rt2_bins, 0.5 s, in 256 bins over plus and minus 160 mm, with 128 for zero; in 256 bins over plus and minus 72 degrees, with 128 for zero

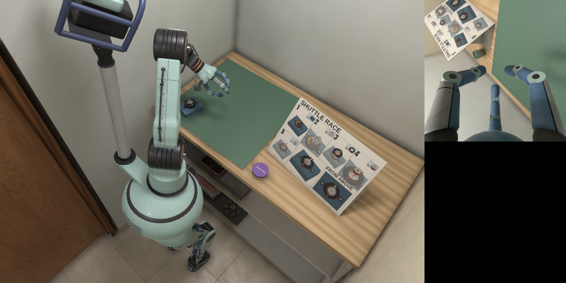R 410 101 229, 33 -68 -65, 34 73 -59, 39, tips 0 -28 147, 24 14 147, -24 14 147. Base. Camera -386 -577 1281, 43 40 -81, 69 -73 0

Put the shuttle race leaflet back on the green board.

0 156 26 154 151 99 93 185 128 128 128 128 128 128 128 128 128 128 128 128
